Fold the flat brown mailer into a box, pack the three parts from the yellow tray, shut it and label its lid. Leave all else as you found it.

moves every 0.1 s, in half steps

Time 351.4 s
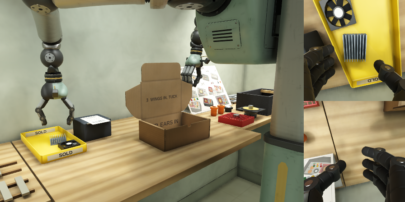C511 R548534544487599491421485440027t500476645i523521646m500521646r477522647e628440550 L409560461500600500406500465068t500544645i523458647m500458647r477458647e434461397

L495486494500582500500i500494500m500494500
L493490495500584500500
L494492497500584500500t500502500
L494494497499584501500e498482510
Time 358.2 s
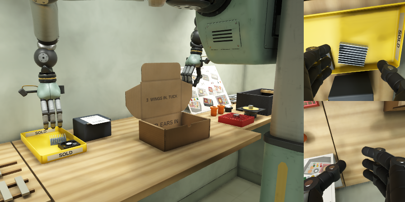C511 R548534544487599491421485440027t500476645i523521646m500521646r477522647e628440550 L404561459500600500454500589080t500550645i523452647m500452647r477452647e434456399

L499502496500518500500
hold
hold
L506492500500464500500t500498500i500502500m500502500r500502500
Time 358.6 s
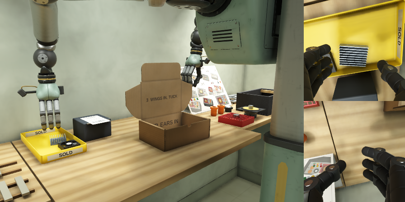C511 R548534544487599491421485440027t500476645i523521646m500521646r477522647e628440550 L404561459501600500457500590080t500550645i523452647m500452647r477452647e434456399

L510486502500430500500t500497500i500501500r500501500
L511486501500416500500t500489500i500505500m500506500r500506500
L510488502500416500500t500498500i500502500m500502500r500502500
L510492502500418500500t500494500i500504500m500504500r500504500e498506504
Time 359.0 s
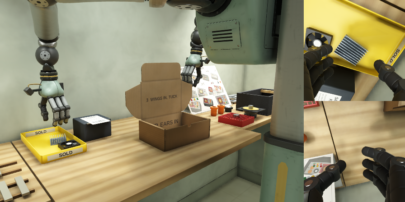C511 R548534544487599491421485440027t500476645i523521646m500521646r477522647e628440550 L406558460500600500411500546071t500544645i523455647m500455647r477455647e434458397

L510496502500416500500t500503500i500500499m500499500r500499500e500506506
L511498503500416500500i500499500
L514504503501416499500i500499500m500499500r500499500
L514510503501416499500
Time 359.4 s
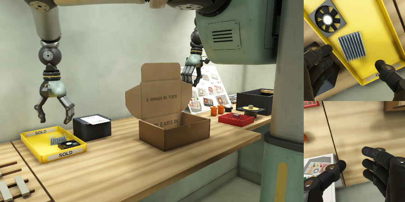C511 R548534544487599491421484440027t500476645i523521646m500521646r477522647e628440550 L408559461500600500401500486073t500546645i523455646m500455647r477455647e434460397

L513514502500420500500
L510510502500450500500
L504502502
hold
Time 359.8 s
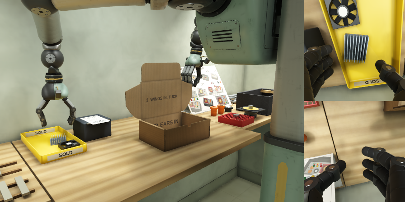C511 R548534544487599491421485440027t500476645i523521646m500521646r477522647e628440550 L409561461500600500410500457074t500546645i523455646m500455647r477455647e434463397

hold
L499492496500536500500t500502500i500498500m500498500r500498500
L496486496500570500500t500504500i500497500m500496500r500497500
L493486495500582500500r500497500e498480510
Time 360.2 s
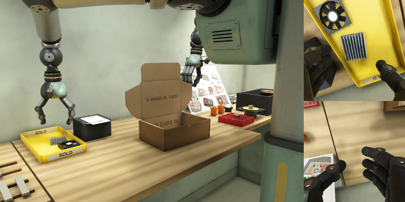C511 R548534544487599491421485440027t500476645i523521646m500521646r477522647e628440550 L408559461500600500401500489078t500548645i523453646m500453647r477453647e434461397

L493488495500584503500e501478507
L494490497500584503500m500499500e502482509
L493494495500584500500
L490500495500584500500
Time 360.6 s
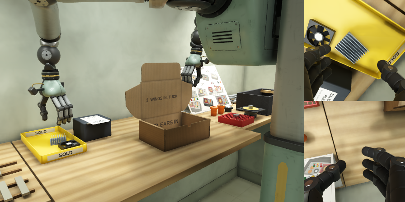C511 R548534544487599491421484440027t500476645i523521646m500521646r477522647e628440550 L406558460500600500413500549081t500550645i523452646m500452647r477452647e434457397

L490504495499584501500
L490510495499584501500
L490512495500578500500
L494508497500550500500
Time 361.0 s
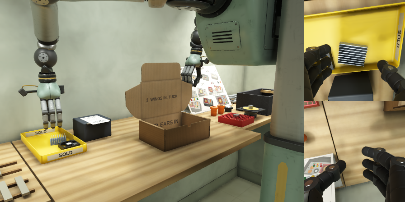C511 R548534544487599491421485440027t500476645i523521646m500521646r477522647e628440550 L404561459501600500454500589081t500550645i523452646m500452647r477452647e434456399

hold
hold
L503498497
L503498497500494500500t500498500i500502500m500502500r500502500
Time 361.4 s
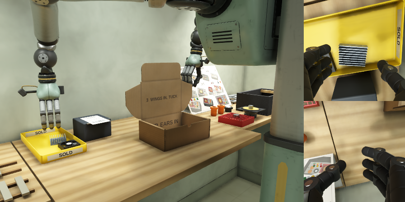C511 R548534544487599491421485440027t500476645i523521646m500521646r477522647e628440550 L404561459500600500457500590081t500550645i523452646m500452647r477452647e434456399

L504492499500464500500t500495500i500505500m500505500r500505500
L508488500500434500500
L510488502501418499500i500505500m500505500r500505500e496504498
L511490501501416499500i500504500m500504500r500504500
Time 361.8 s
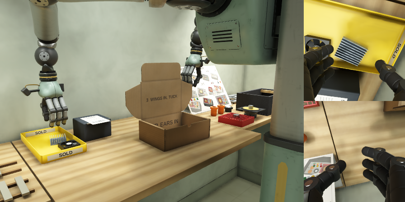C511 R548534544487599491421485440027t500476645i523521646m500521646r477522647e628440550 L405559460501600500419500559071t500546645i523457646m500457647r477457647e434457398

L510490502500416500500t500498500
L511496501500416500500t500498500m500502500
L511498503500416500500
L513504502500416500500t500492499i500505500m500505500r500505500
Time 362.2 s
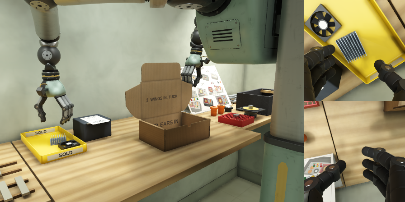C511 R548534544487599491421485440027t500476645i523521646m500521646r477522647e628440550 L407558460500600500400500509068t500544645i523459646m500459647r477459647e434459397

L513510502500416500500t500498500i500501500m500501500r500501500
L513514502501422499500t500495500i500502500m500503500r500503500
L508508500500452500500t500501500i500498500m500498500r500498500e503506506
L504502499500482500500
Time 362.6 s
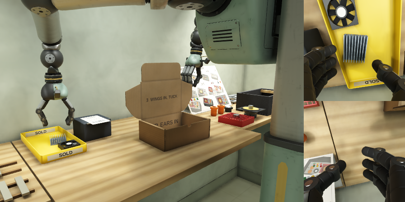C511 R548534544487599491421485440027t500476645i523521646m500521646r477522647e628440550 L409561461500600500410500457062t500541645i523461646m500461647r477461647e434462397

hold
Lm500499500
L501496499500506500500t500502500i500498500m500499500r500498500
L497492497500536500500t500505500i500495500m500495500r500495500
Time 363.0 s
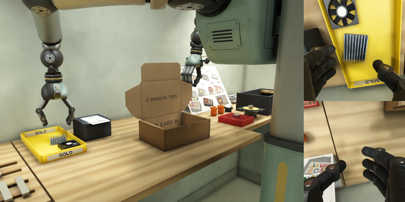C511 R548534544487599491421485440027t500476645i523521646m500521646r477522647e628440550 L409561461500600500408500461065t500542645i523459646m500459647r477459647e434462397

L494488497500568500500t500508500i500492500m500492500r500492500
L494486497501580501500
L494488497501582501500t500505500
L495492494499584501500
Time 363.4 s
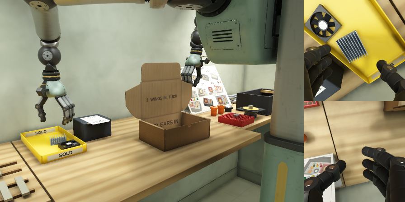C511 R548534544487599491421485440027t500476645i523521646m500521646r477522647e628440550 L407558460500600501402500520079t500549645i523452647m500452647r477452647e434460396

L494494497499584501500e499482514
L494498497500584500500
L492504497500584500500
L490510495499584501500
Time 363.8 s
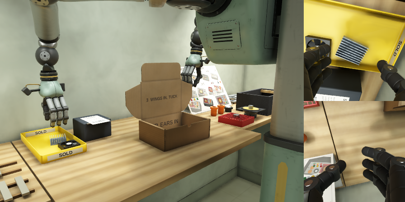C511 R548534544487599491421485440027t500476645i523521646m500521646r477522647e628440550 L405559460501600500426500568080t500550645i523452646m500452647r477452647e434457398

L490512495500578503500
L496508496501550501500
L500502497500518500500
hold
